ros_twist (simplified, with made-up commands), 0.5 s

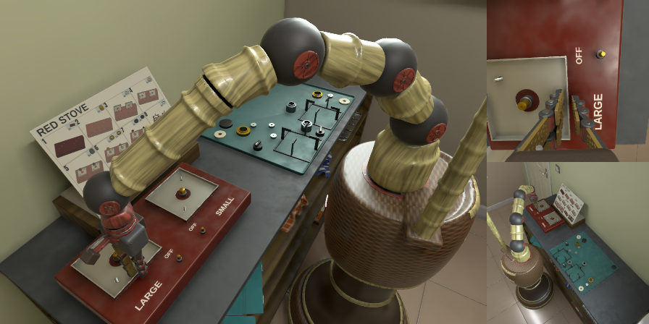R 615 457 96, 4 -1 -100, -97 25 -4, 14. Base. Camera 235 768 816, 24 -70 -67, -95 -31 -2

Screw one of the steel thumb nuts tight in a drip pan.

twist: {linear: {x: -0.012, y: -0.129, z: 0.108}, angular: {x: -0.01, y: 0.02, z: 0.61}}
gripper: {position: 0.040}
cmd_vel: {linear: {x: 0.000, y: 0.000}, angular: {z: 0.000}}
